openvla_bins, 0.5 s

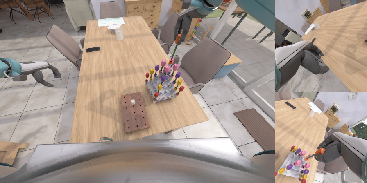R 183 -233 409, -1 56 83, -6 -83 56, 20, tips 16 29 125, 21 64 125, 4 64 125. L -414 -55 455, 0 54 84, -7 84 -54, 41, tips 15 -19 124, 21 -75 126, 4 -75 125. Base. Head -2 57. Camera 672, 0 -54 -84

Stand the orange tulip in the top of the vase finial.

128 146 156 128 128 128 14 128 128 128 128 128 128 128 128 128 128 128 128 128 128 128 111 128 128 128 128 128 128 128 128 128 128 128 128 128 128
